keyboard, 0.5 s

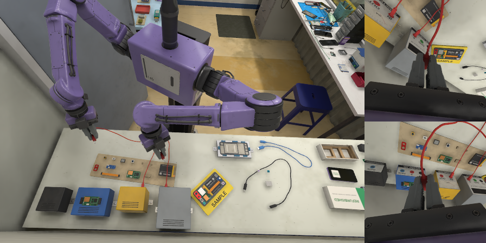R -333 663 324, 11 95 -28, 93 0 36, 11. L -55 663 250, 17 95 -26, 83 0 56, 11. Base. Camera 931, 4 86 51, 100 -4 0

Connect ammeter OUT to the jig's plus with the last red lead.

R> a14 f17 w29 e15 x11 L> a74 f13 w65 i1 e19 x11
